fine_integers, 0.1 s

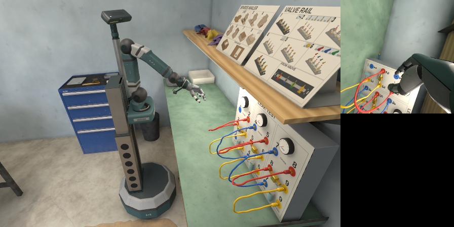R 480 -171 339, 37 -72 -58, 87 50 -6, 19, tips 15 23 124, 15 70 125, 6 43 74. Base. Camera 190 -1246 909, 6 85 -52, 99 -10 -6
47999,-17138,33903,11059,19792,-6463,1863,1505,2327,12435,1536,7031,12522,635,4350,7400,0,0,0

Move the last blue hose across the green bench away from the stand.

48007,-17131,31769,11074,19780,-6493,1890,1516,2319,12437,1522,7012,12517,631,4349,7410,22,-1,2
